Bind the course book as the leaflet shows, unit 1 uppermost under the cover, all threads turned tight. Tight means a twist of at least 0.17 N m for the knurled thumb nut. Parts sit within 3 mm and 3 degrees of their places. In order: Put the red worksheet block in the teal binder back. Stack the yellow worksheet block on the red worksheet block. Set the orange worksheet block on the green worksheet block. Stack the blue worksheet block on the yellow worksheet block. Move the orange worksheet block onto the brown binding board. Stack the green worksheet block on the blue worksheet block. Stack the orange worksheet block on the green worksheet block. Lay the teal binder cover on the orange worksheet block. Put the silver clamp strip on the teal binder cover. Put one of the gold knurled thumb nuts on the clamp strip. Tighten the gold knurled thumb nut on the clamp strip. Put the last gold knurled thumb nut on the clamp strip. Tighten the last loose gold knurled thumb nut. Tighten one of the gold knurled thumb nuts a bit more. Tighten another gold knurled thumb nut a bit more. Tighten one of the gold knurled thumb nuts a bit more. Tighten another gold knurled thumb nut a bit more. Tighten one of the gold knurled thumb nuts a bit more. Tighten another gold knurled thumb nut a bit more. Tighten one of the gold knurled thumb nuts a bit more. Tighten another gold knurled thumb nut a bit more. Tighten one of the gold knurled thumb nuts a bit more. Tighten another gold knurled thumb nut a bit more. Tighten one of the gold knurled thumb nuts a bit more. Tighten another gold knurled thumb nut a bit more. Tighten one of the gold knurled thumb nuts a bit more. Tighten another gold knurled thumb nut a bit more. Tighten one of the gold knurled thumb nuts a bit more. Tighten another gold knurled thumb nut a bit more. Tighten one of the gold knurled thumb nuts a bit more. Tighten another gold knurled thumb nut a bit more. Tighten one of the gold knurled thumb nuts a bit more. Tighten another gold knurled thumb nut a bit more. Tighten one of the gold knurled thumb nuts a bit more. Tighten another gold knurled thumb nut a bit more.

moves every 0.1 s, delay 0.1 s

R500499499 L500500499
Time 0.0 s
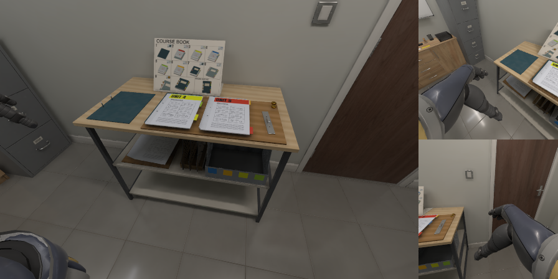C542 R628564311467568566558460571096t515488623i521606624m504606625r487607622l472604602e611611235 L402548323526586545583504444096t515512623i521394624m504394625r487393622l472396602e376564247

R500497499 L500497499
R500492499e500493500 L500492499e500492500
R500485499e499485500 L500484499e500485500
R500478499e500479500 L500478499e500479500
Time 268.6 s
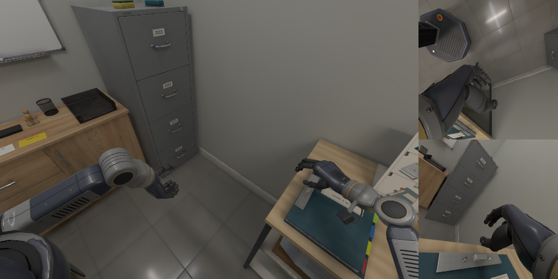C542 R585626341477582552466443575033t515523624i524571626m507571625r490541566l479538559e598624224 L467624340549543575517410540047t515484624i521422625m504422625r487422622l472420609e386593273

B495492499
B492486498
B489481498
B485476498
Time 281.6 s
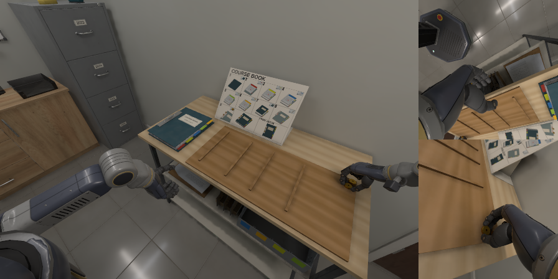C542 R638644342500600500462500592018t514530626i524563626m506563627r490540566l479539560e619594249 L466624340549543575517410540047t515484624i521422625m504422625r487422622l472420609e386593273

Rt501509497i499499499m500498498l500500499
Rt502516495i499497498m500496497r500500497l500500497
Rt502517494i499494498m499493497l501500497
Ri499492498m499492497r500500497
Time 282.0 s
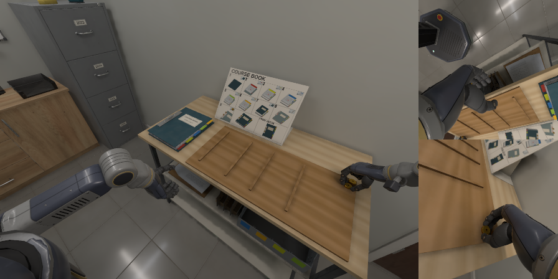C542 R638644342500600500462500592017t515532624i524564625m506564626r490540563l479539557e619594249 L466624340549543575517410540047t515484624i521422625m504422625r487422622l472420609e386593273

Rt501513496r500500497l501501497
hold
Rr500500497l500500498
Rm500492497r500501497l500500498
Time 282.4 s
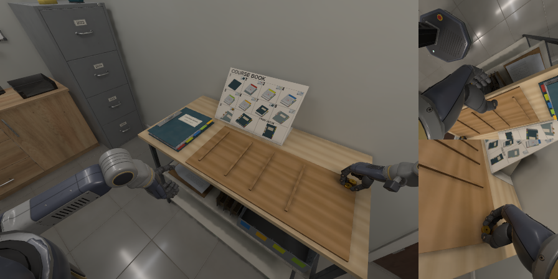C542 R638644342500600500462500592017t515532624i524564626m506564626r490540561l479540555e619594249 L466624340549543575517410540047t515484624i521422625m504422625r487422622l472420609e386593273

hold
R499497499
R499493499r500501498l500501498
R500488499
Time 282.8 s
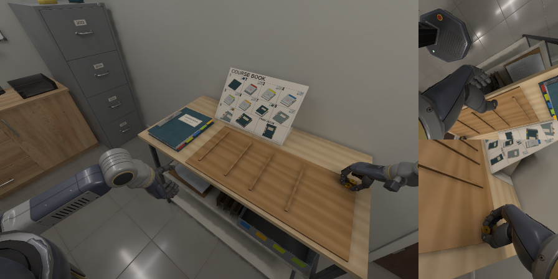C542 R638643342500600500462500592017t515532624i524564626m506564626r490541558l479540552e620594249 L466624340549543575517410540047t515484624i521422625m504422625r487422622l472420609e386593272

R499484499
R491483499500497500500t500514496r500501499l500501499
R480485498500492500500
R467488497500487500500e502497500
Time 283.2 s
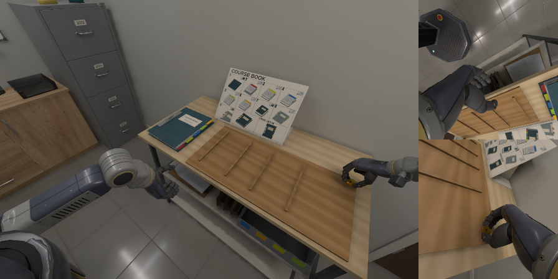C542 R635637342500600500459500591017t515532624i524563625m506564626r490542556l478541551e620592248 L466624340549543575517410540047t515484624i521422625m504422625r487422622l472420609e386593273

R456490497500484500500
R451492496499482500500
R449492496499481501500
R449492496500481501500e497501508
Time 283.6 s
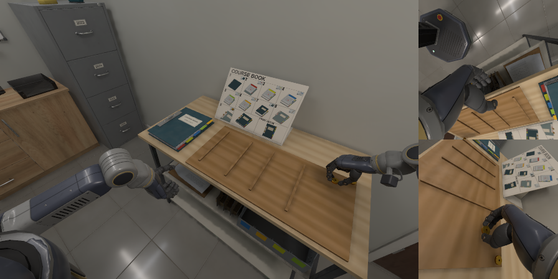C542 R613633341500600500435501576017t514532624i524563625m506564626r490542556l478542551e620593249 L466624340549543575517410540047t515484624i521422625m504422625r487422622l472420609e386593273

R449492497500481500500e497499510
R450492496500481500500e496499513
R450492496500481501500e495500515
R458493497500484501500e495499515
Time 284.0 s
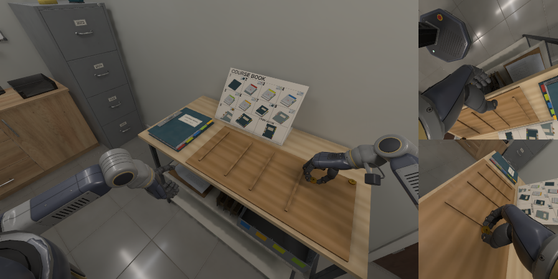C542 R591630340500600500416500554017t514532624i524563625m506564626r490542556l478542551e619593253 L467625340549543575517410540047t515484624i521422625m504422625r487422622l472420609e386593272

R469495497500488500500e496498513
R482497498500493500500
hold
R499499499
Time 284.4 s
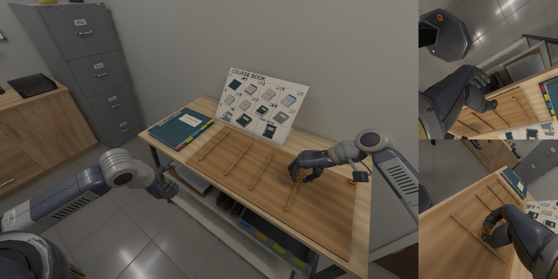C542 R583628339501600500410501543017t514532624i524563625m506564626r490542556l478542551e618592256 L467624340549543575517410540047t515484624i521422625m504422625r487422622l472420609e386593272

hold
hold
B501502500
B503506501
B507511501
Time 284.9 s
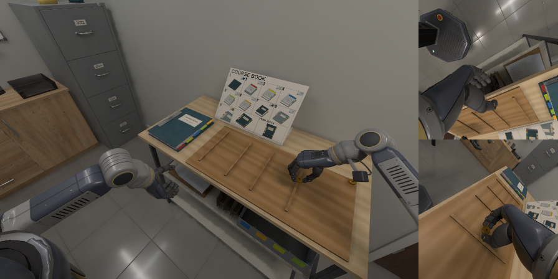C542 R583628339500600500410500544017t514532624i524563625m506564626r490542556l478542551e617592257 L466624340549543575517410540047t515484624i521422625m504422625r487422622l472420609e385593273

B511517502
B514523503
B516528503
B519532503
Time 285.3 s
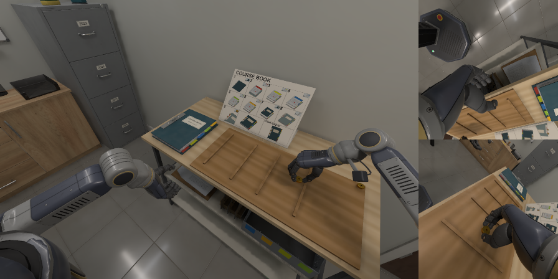C542 R582629339500600500410500544017t514532624i524563625m506564626r490542556l478542551e615592258 L466624340549543575517410540047t515484624i521422625m504422625r487422622l472420609e384593274

B523537504
R499499499 B526542505
B528546505
B529550506
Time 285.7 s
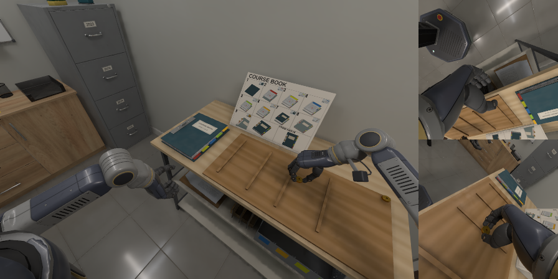C541 R582628339500600500410500544017t514532624i524563625m506564626r490542556l478542551e617593257 L466624340549543576517410540047t515484624i521422625m504422625r487422622l472420609e385593273

Rt502514496i498492497r499501500 B531553506
B533555506
B535558507
B536560507
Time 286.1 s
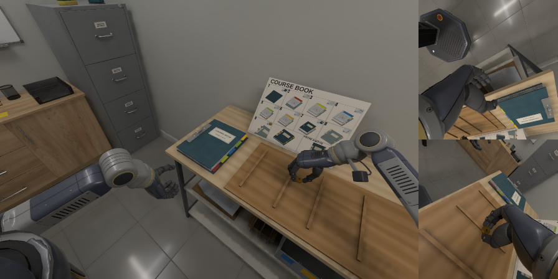C542 R583628339500600500410500544017t515531624i524563625m506563626r490543556l478542551e618593257 L466624340549543575517410540047t515484624i521422625m504422625r487422622l472420609e386593273

B537561507
B537562507
B537562507
B537562507
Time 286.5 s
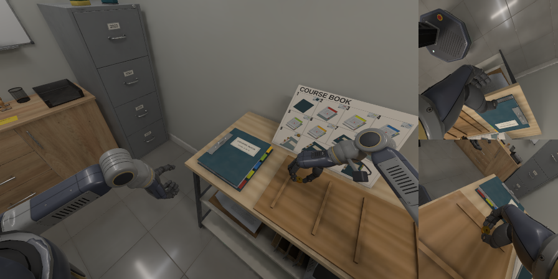C542 R582628339500600500410500544017t515531624i524563625m506563625r490543556l478542551e614592259 L466625340549543575517410540047t515484624i521422625m504422625r487422622l472420609e383593275

B536561507
B536560507
B535558507
B533555506
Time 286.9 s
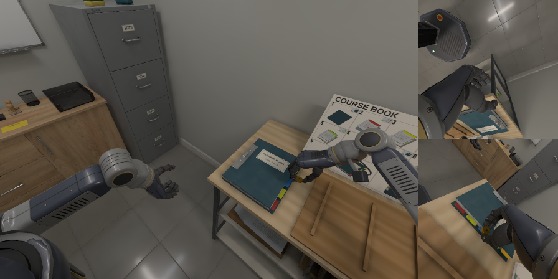C542 R583628339500600500410500544017t515531624i524563625m506563625r490543556l478542551e615592259 L467624340549543575517410540047t515484624i521422625m504422625r487422622l472420609e383593275

B531552506
B530550505
B528546505
B525542505
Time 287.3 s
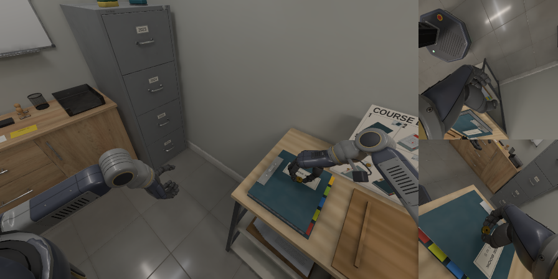C542 R583628339500600500410500544017t515531624i524563625m506563625r490543556l478542551e616592259 L467624340550543575517410540047t515484624i521422625m504422625r487422622l472420609e384593274

Rt500514496 B522537505
B520532504
B517527503
B513523502
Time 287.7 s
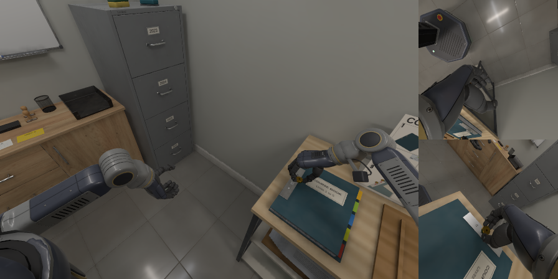C542 R583628339500600500410500544017t514531624i524563625m506563625r490543556l478542551e617592257 L467625339550543575517410540047t515484624i521422625m504422625r487422622l472420609e385593273

B510517502
B507511501
B504506501
hold
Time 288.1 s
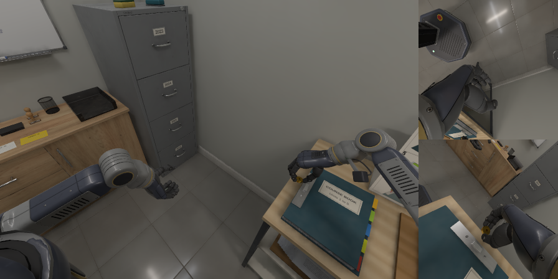C542 R583628339500600500410501544017t514531624i524563625m506563626r490543556l478542551e618592256 L467625339550543575517410540047t515484624i521422625m504422625r487422622l472420609e387593272

hold
hold
hold
hold
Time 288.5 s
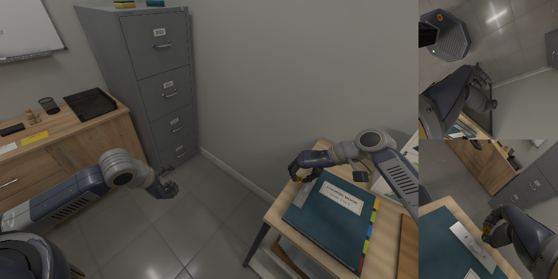C542 R583628339500600500410500544017t514531624i524563625m506563626r490543556l478542551e617592257 L466624340549543575517410540047t515484624i521422625m504422625r487422622l472420609e386593273

R501501496500495500500
R503503491500489500500
R504506485500481500500
R506508481500476500500
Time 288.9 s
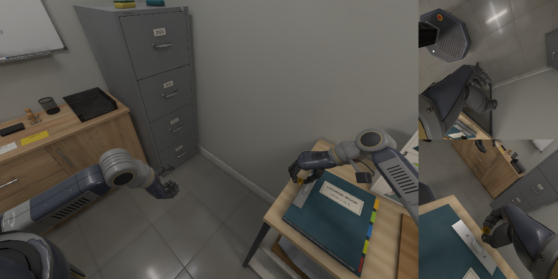C542 R583629337500600500407500536017t514531624i524563625m506563626r490543556l478542551e617593257 L467625340549543575517410540047t515484624i521422625m504422625r487422622l472420609e386593272

R505509482500475500500
R504509486500477500500e498496508
R502508491500483500500e498496508
R501506496500491500500e498498506
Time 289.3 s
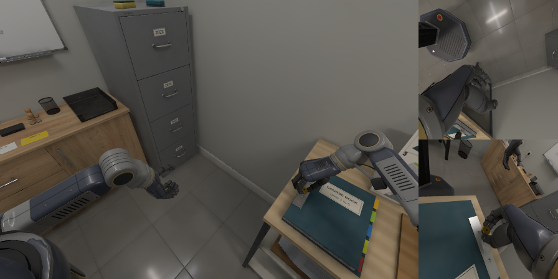C542 R585633330500600500400500501017t514531624i524563625m506563626r490543556l478542551e617592259 L466624340549543575517410540047t515484624i521422625m504422625r487422622l472420609e386593272

R501503498499496500500
hold
hold
R499500499
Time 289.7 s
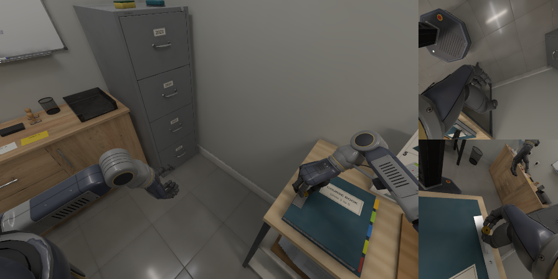C542 R586635329500600499400500492017t514531624i524563625m506563626r490543556l478542551e616592261 L466625340549543575517410540047t515484624i521422625m504422625r487422622l472420609e386593272

R499501499
R499503499501500499500
R499503499
R499502499
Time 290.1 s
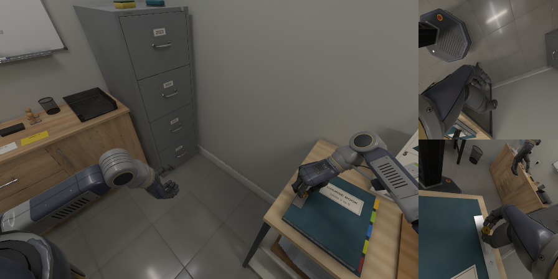C542 R586636329501600500400501492017t514531624i524563625m506563626r490543556l478542551e616592260 L467624340549543575517410540047t515484624i521422625m504422625r487422622l472420609e386593272

R500502499
R500502499
R500502499
hold
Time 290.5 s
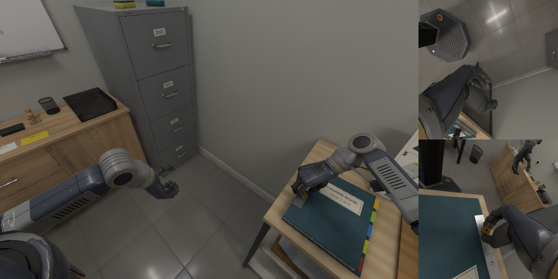C542 R586637329501600500400501492017t514531625i524563625m506563625r490543556l478542551e616593260 L466624340549543575517410540047t515484624i521422625m504422625r487422622l472420609e386593272

hold
R499499499500512500500
R499499499500523501500
R500500498501527501500t503515496i499494499m500493497e505511475
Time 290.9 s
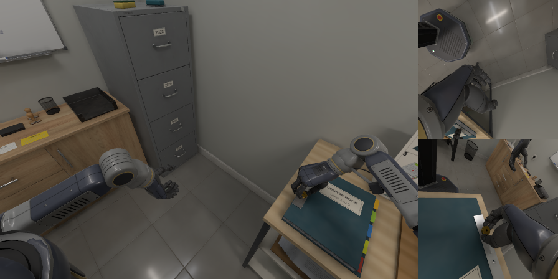C542 R586637329501600500400501504017t513531625i524562625m506563625r490543556l478542551e616594258 L467625340549543575517410540047t515484624i521422625m504422625r487422622l472420609e386593272

R500499499500528500500
R500499499500528500500
R500500499500527500500
R500500499501527500500
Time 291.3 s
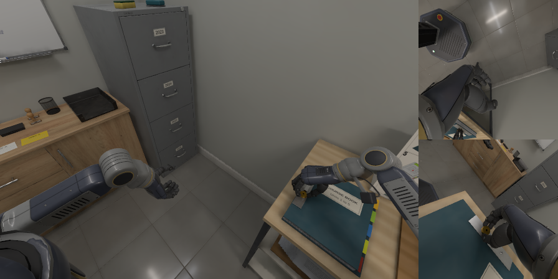C542 R586637329500600500410500544017t514531625i524563625m506563625r490543556l478542551e618599247 L467624340549543575517410540047t515484624i521422625m504422625r487422622l472420609e386593272

R500500499501528500500e499508479
R500500499500528500500
R500500499500526500500
R500499499500516500500
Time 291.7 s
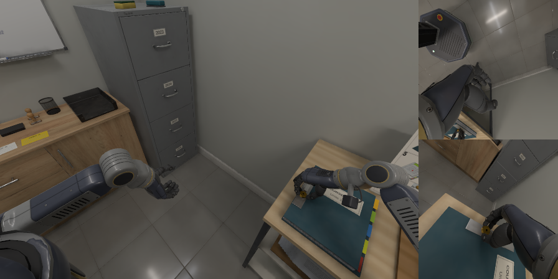C542 R586638330500600500440500580017t515531625i524563626m506563625r490543556l478542551e617604237 L467625340549543575517410540047t515484624i521422625m504422625r487422622l472420609e386593273

hold
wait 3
R500500499
hold
R501500499
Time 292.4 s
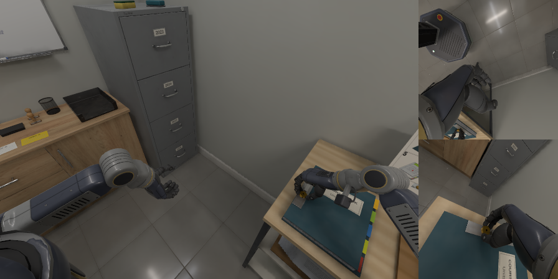C542 R586638330500600500443500582017t515531625i524563626m506563625r490543556l478542551e616605236 L467625340549543575517410540047t515484624i521422625m504422625r487422622l472420609e386593273

hold
Rt501514496i498492497
hold
Rt500507498i499496499m500496499
Rt501500500i501500500m500499500
Rt500499500i500501500m500502500
Rt500497500i500503500m500503500
Rt500496500i500504500m500504500
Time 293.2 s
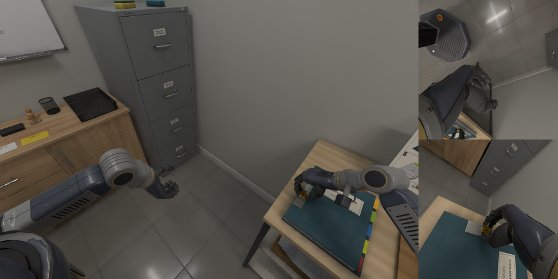C542 R586637330500600500443500582020t515530625i524565626m506564626r490543556l478542551e616605236 L467625340549543575517410540047t515484624i521422625m504422625r487422622l472420609e386593273

R500500499t500492500i500507500m500507500r500499502l500499501
Rt500489500i500511500m500510500r500498504l501497503
Ri500508500r500499503l501498505
Rr500499506
